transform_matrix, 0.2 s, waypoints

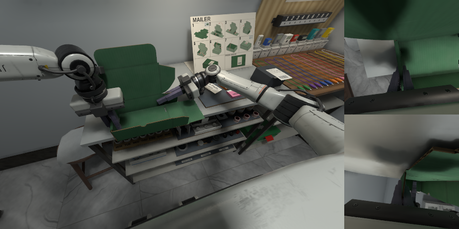R 547 -95 37, 2 94 -35, -100 3 0, 3. L 459 98 23, 1 0 -100, -3 -100 0, 9. Base. Head -18 49. Camera 144 -24 407, 62 -20 -76, -31 -95 0
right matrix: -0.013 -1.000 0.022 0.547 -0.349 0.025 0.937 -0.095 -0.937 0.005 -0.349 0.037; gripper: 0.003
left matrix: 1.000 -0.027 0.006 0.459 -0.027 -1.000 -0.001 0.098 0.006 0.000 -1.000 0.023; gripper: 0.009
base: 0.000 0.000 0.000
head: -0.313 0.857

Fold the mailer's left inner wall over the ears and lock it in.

right matrix: -0.010 -1.000 0.011 0.547 -0.346 0.014 0.938 -0.094 -0.938 0.005 -0.346 0.038; gripper: 0.000
left matrix: 1.000 -0.015 -0.005 0.459 -0.015 -1.000 -0.006 0.097 -0.005 0.006 -1.000 0.023; gripper: 0.024
base: 0.000 0.000 0.001
head: -0.301 0.854
